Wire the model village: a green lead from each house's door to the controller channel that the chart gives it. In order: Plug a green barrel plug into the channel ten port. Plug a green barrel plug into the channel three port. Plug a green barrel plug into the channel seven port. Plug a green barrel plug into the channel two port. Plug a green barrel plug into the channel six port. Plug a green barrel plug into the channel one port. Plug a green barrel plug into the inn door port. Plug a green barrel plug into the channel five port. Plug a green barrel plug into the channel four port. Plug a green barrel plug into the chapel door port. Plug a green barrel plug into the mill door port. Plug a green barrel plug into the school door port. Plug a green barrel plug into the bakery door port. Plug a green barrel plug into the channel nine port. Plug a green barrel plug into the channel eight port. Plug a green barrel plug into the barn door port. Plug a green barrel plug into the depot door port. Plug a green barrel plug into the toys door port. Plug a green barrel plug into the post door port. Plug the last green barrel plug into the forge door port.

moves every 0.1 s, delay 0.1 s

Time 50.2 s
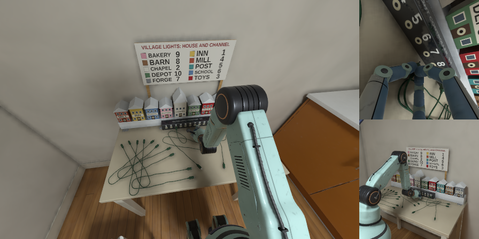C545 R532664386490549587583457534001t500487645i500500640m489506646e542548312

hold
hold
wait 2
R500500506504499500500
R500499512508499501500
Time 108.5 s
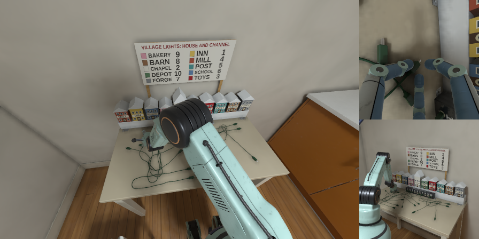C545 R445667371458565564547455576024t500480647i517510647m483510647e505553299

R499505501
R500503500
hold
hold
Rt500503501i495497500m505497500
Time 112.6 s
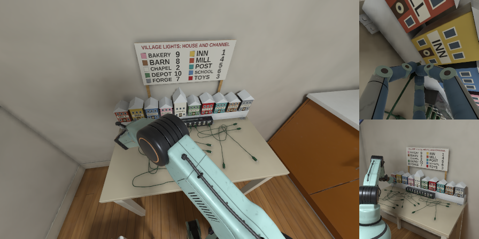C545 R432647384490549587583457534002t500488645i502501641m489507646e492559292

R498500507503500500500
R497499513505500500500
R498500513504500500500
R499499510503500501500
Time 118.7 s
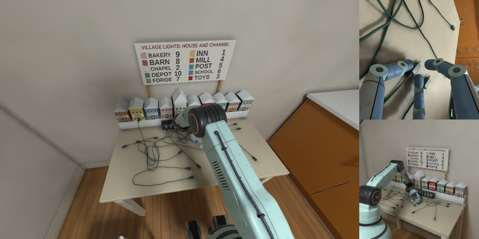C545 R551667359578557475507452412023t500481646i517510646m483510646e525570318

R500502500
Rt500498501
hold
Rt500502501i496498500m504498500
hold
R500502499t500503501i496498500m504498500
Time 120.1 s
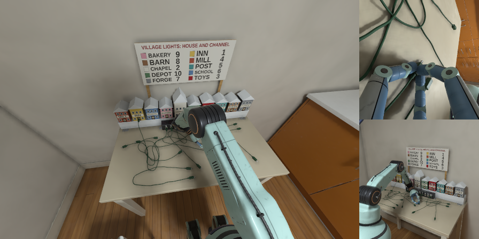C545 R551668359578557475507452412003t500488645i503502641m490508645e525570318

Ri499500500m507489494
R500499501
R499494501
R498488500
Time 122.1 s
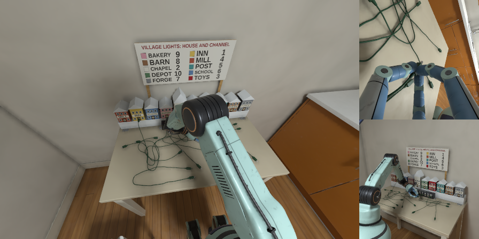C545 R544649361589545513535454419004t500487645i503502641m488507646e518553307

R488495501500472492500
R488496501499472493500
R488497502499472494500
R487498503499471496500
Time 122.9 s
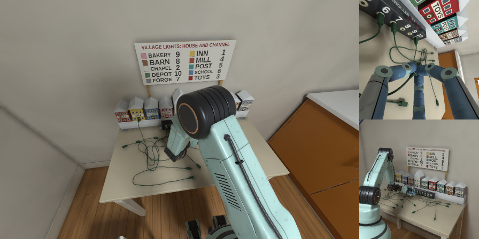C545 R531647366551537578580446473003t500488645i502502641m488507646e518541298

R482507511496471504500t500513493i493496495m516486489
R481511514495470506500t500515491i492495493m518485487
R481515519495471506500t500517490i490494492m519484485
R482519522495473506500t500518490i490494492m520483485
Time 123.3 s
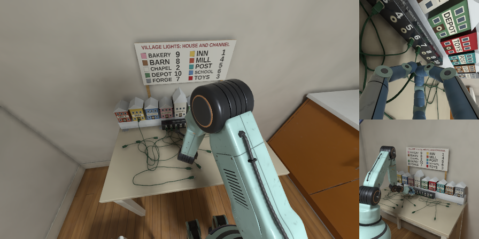C545 R521652372511545589586452514001t500488645i501501640m489507646e526539301

R485523524496480504500
R490524523497487502500m519483485
R493520519499493502500
R497513514
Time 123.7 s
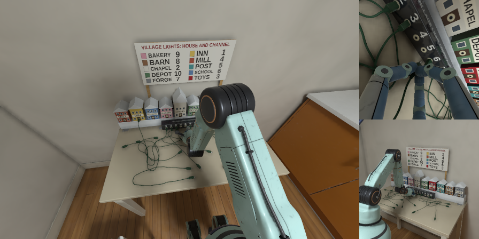C545 R515662381490549586583457534001t500488645i501501640m489507646e531547308

R499507508t500516491i491495494m517483486
Rt500512494i497498498m512486491
Ri495497497m517490490
hold
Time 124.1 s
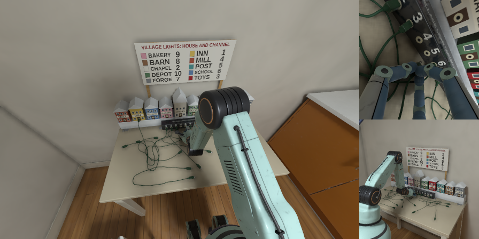C545 R515664383490549587583457535002t500488645i501501640m489507646e530549309

R500500501
R499499506502500500500
R499499512503501500500
R499499513503501500500
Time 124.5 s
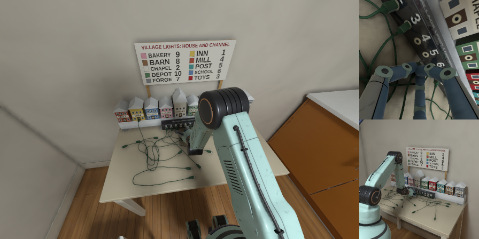C545 R515664386490547588584456533001t500488645i501501640m490508646e530550310

R499500511
R499500509
R499499508
R499500508
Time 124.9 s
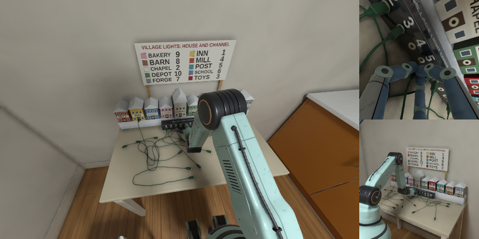C545 R514663390490546588584456532001t500488645i501501640m490508646e530551311

R499501507
R499500508t500515492i492495494m518486487
R499501510t500516491i490494493m520485485
R499501510t500518490i488493491m522484483
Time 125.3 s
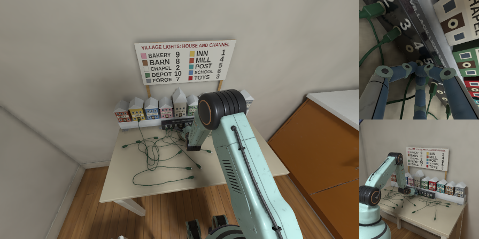C545 R514663392490546588584456532001t500488645i501501639m491508646e530552312

R499502510
R499502509
R499501507501500500500
hold
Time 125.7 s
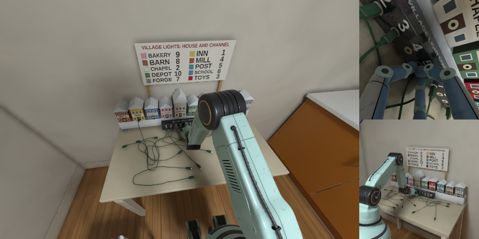C545 R514664394490546588584455532000t500488645i500500639m491508646e530552312

hold
R500501503t500511494i493496495m514490491
R500500501t500502499i499499499m503498499
R500500500t500498500i501501500m498500500
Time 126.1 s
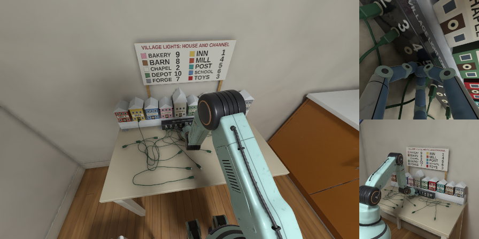C545 R514664393490546588584455532001t500488645i500500639m491509646e530552312

R500500499t500496500i503502500m496501500
Rt500496500i505503501m495502500
R500499498
R500494493t500499500
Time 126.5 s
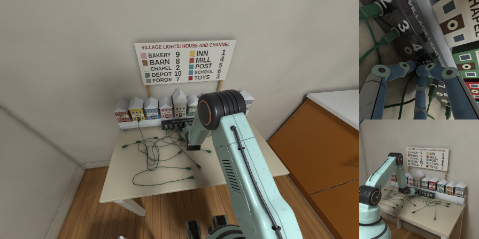C545 R514663392490545589584455532009t500483646i504503640m488511645e530552311

R499488487499498500500m497501500
R491479479499493501500t500499500i505503502m498500500
R482474473499488503500t500498500i508505504m498499500
R469474472500480506500t500498501i509505505m498499501
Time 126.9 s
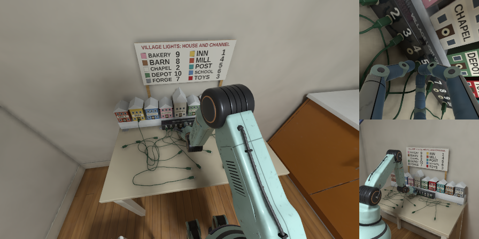C545 R509655384481546587581457541015t500482646i508505642m485511646e532543306

R458477474500472509500t500498501i508504504
R451482478500468510500
R449487482500468510500
R448492486499468508500i502501501
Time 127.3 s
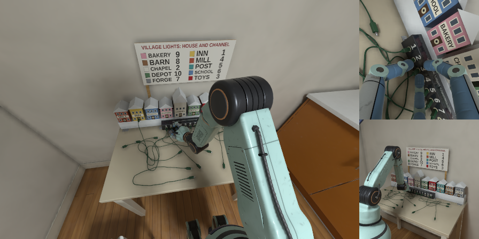C545 R488647373441540570561467572022t500480647i516509646m483510647e535539303

R447495488500466507500
R447497490501465505500
R449500492502466502500
R450502494504467499500
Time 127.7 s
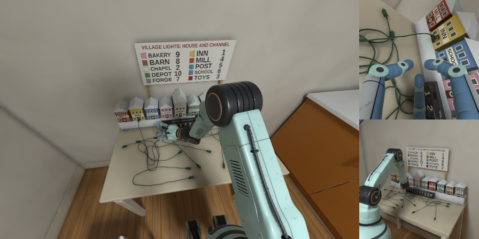C545 R464645367412535533522469592023t500480647i517510646m483510647e533546308

R450504495506467496500
R451507496508468494500
R452509496510469492500
R456511496511472490500
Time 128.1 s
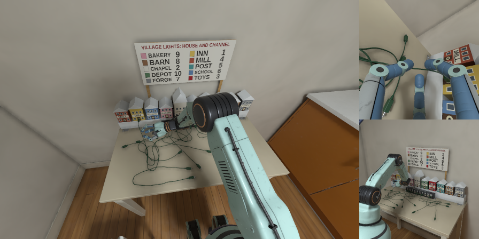C545 R443648364410542493474459587023t500480647i517510646m483510647e524558313

R459514496512476489500
R465517497510482491500
R472519497507488494500
R481518498504494497500
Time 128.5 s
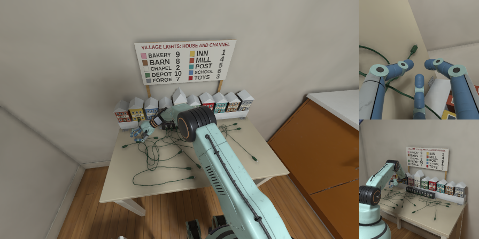C545 R428656361421556475445453569023t500480647i517510646m483510647e514573314

R489515498502498499500
R496509499
hold
Rm499499500
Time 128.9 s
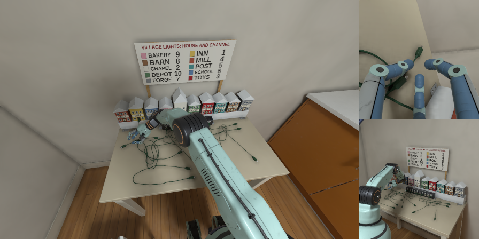C545 R425660361422557474443452567023t500480647i517510646m483510647e511577314

hold
R498500499
R487502495500497500500
R475504491500495500500
R471507490500495501500
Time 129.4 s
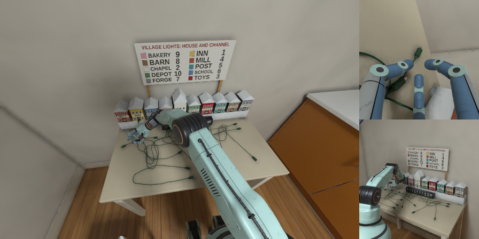C545 R421660359423557472441453565023t500480647i517510646m482509647e508581313

R475509492500496501500
R482512494500497500500
R488514496500498500500
R493513497
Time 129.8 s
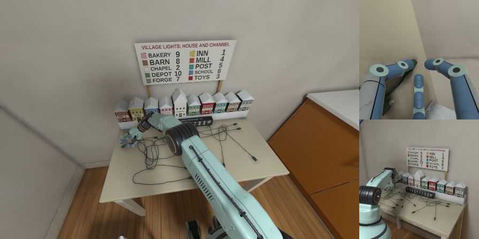C545 R412665356425558468437453562023t500480647i517510646m482509647e503592312

R497510499
R499505500
hold
Rt500498501
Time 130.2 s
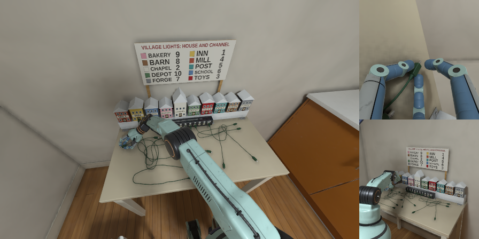C545 R410668356425557467437453562022t500482646i517510646m482509647e503595312

Rt500497501
Rt500503501i496498500m505498500
R500502501
Rt500504501i496498500m505498500
R500502500t500502499i496498498m504498498
Rt500507496i489494494m511493493
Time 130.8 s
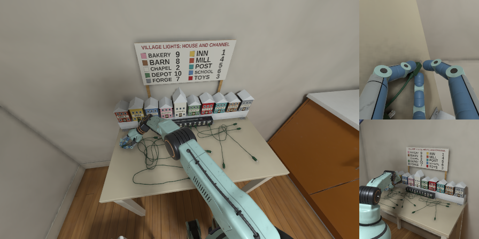C545 R410668356425557467437453562014t500486646i513508646m486508647e503595312

Rt500512493i484490490m517489489
Rt500509495i489494493m513491492
Rt500505498i499500500m505492497
Rt500507497m506491496
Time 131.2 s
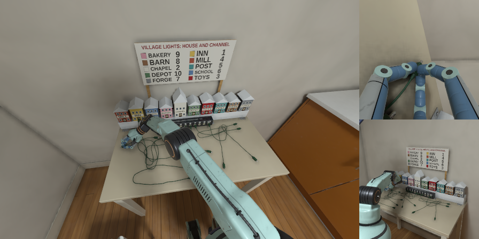C545 R410669356425557467437452562003t500488645i504502641m490508645e503595312

Ri499499500m508490495
Rt500508496i498499499
Rt500506497i500500501m505491496
R500499500t500507497i499500500m506490495
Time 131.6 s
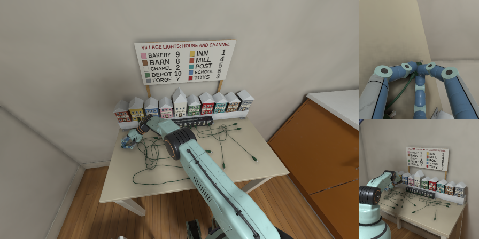C545 R410669356425557467437452562004t500487645i504502641m490508646e503595312

R500494501t500506497i500500501m505490496
R501488501t500505498i503501501m502492497
R503482501t500503499i504502502m501494499
R503480502i504502502
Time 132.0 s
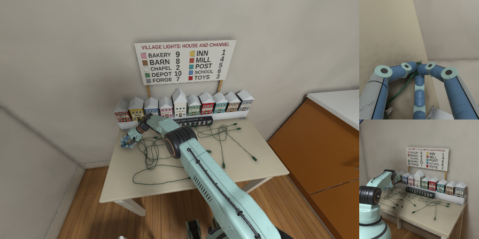C545 R411664356425557468437452562006t500486646i506503643m488507646e504591312

R502487502m502495498
R500496500i502501501
Rt500503498m502496498
Rt500503499m502497499
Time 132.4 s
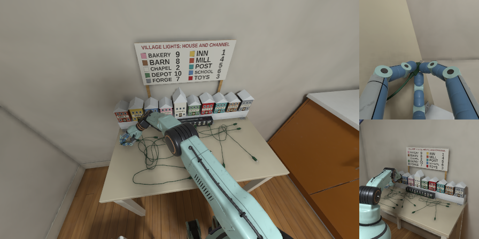C545 R411661356425557467437452562009t500486646i508505644m487507646e504588312

R501499500t500504498i499500499m504495497
R502493500t500507497i495497497m508493495
R504486501499501501500t500509496i494497496m510492494
R510478501497503502500i495497497
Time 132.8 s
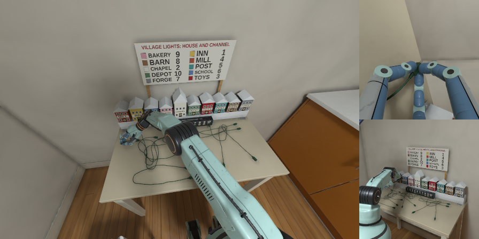C545 R412657356424556468438452562005t500487646i505503642m488507646e505585312

R517474501494506504500
R524472502491510507500m508490495
R529473502489514509500
R532475502489516510500
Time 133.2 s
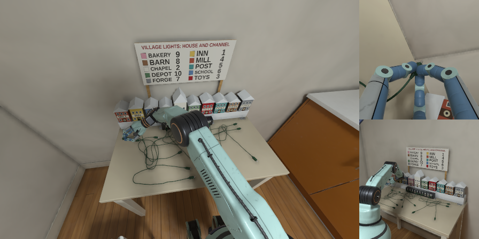C545 R421645357415545474453456576003t500488646i503502641m489508646e513568312

R533478502489518510500
R534481502490520508500t500509496i498499500m509489494
R537482503491522507500t500508496i499500500m507490495
R540483502492524507500
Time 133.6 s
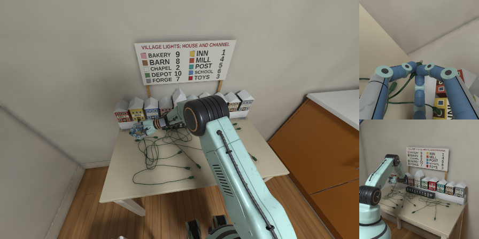C545 R436636359405530497486464592003t500487646i502501641m489508646e523552309

R541485503494525505500t500510495i497498498m510488493
R543488503495527503500t500512494i495497497m512487491
R544491504496528502500t500514492i493496495m515485489
R546494505498528500500t500516491i491495493m517484487
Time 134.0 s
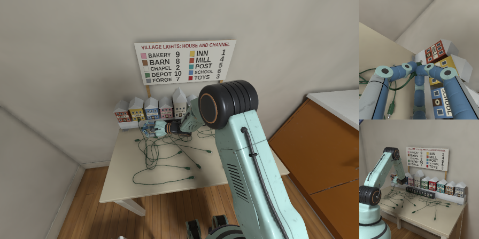C545 R456630362409526534526471592002t500488646i501501641m489507646e531538301

R546498506499529497500t500518490i489494492m519483485
R546503507499529495500t500518489i489493491m520482484
R546507509499528494500
R546513511499528492500
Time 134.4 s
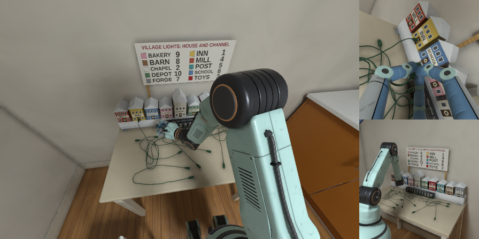C545 R477631367433531567560470574001t500488646i501500640m489507646e534530295

R546520513498528490500
R542527514497527489500
R538534516496525489500
R530539518496521491500
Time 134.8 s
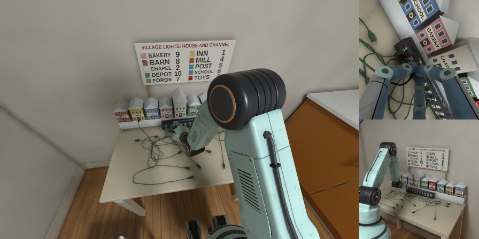C545 R498642373470542585579461547001t500488646i501500640m489507646e530533296

R523542519496517493500
R514539517497511495500
R507535514498506497500
R502526511499503498500m519481484
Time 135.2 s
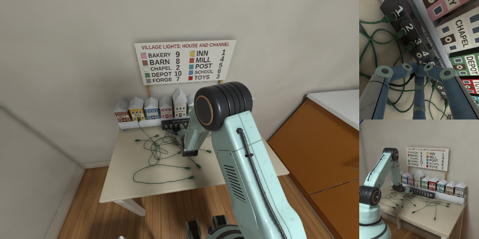C545 R506659380488548587583457535001t500488646i501500640m489507646e526545305

R500517508499501499500
R499509504t500516491i492495494m516482487
Rt500513493i496497497m512485490
R500500500
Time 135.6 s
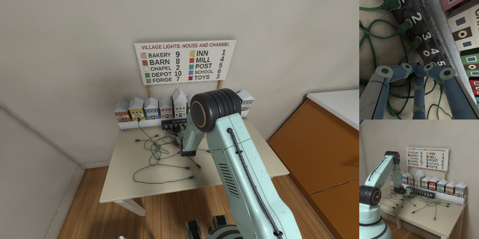C545 R506664382490549587583456534001t500488646i501500640m489507646e525549308

hold
R500500501
R499499507500501500500
R498498512500503500500
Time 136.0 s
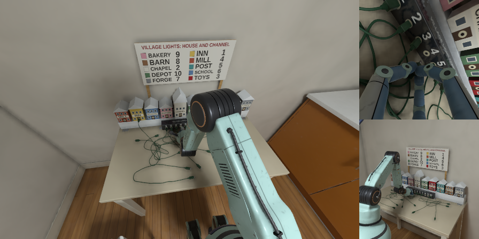C545 R506664383490549587583456534001t500488646i501500640m489507646e525550308

R498498513
R498499511500501500500
R499500509500501500500
R499500508i497497497m511484490
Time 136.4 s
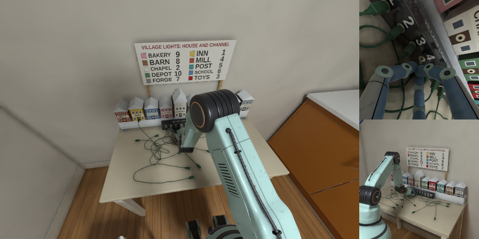C545 R505663388493549587584456532001t500488646i501500640m489507646e524551308

R499500507
R499500507
R499500508t500515492i495498497m513485490
R499500509t500516491i493496495m516484488
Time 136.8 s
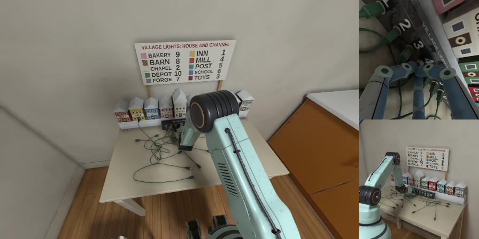C545 R505663391493549587584457532002t500487646i500500639m488505646e524551309

R499500510t500518489i491495493m518483485
R499500510t500519489i490495493m520483485
Ri491495493
R500501509t500518490i491495493m525488484
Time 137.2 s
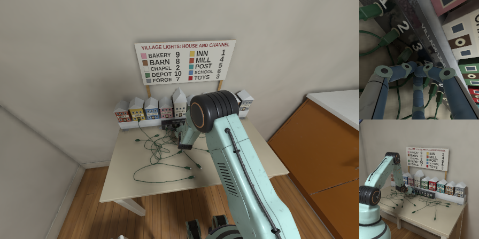C545 R505663392493550587584457532002t500487646i500499639m487505645e525551310

hold
hold
hold
hold
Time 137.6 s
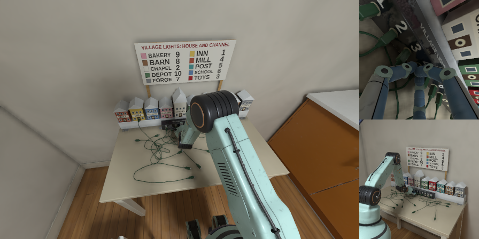C545 R505663392493549587584457532001t500488645i500500639m490507645e525552310

R499500501t500514493i492496495m517489489
R500499498t500505498i497498498m506496497
R500499497t500499500i501500500m499500500
R500499497t500497500i503501500m497501500
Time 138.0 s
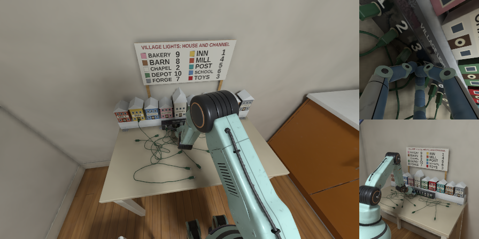C545 R505663391493549587584457531002t500487646i500500639m489509646e525551309

Rt500496499i504502500m496501499
R500499498
R500494494t500498500
R499488488499499500500
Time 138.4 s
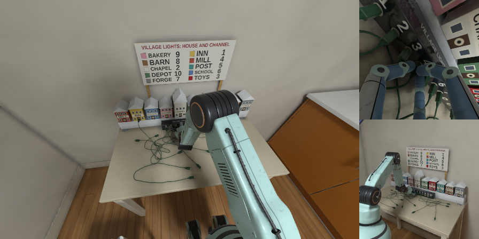C545 R505662390493549587584457531009t500483645i504502639m485509645e525550308

R494480479500499499500i503502501
R487473472502501498500t500499501i508504504m499500501
R474469469505504495500t500498501i510506506m498500501
R462469469507508493500i509505505
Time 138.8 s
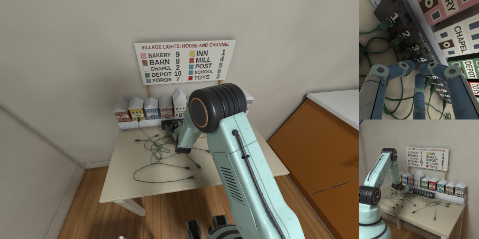C545 R499651379496546589583453529016t500482646i510505643m484510646e520541299

R452473471508511492500i506504504
R447477475508514493500i504502502
R444483480506518495500t500499500
R445488484503521497500i502501500
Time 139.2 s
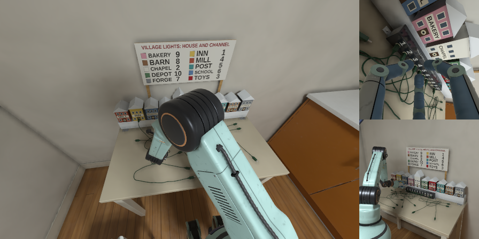C545 R478640368519536591582443506022t500481646i516509646m483509646e503542288

R452494487500522500500i501501500
R459498491498521503500
R464502494496519505500
R469504496494518507500
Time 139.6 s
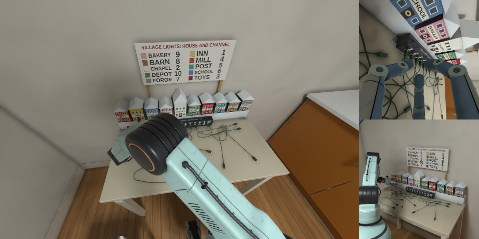C545 R460639363546540580581445481023t500480646i517510646m483510646e488555284

R474507498493516508500
R478509500492514509500
R483513502493511508500
R488516504495508506500
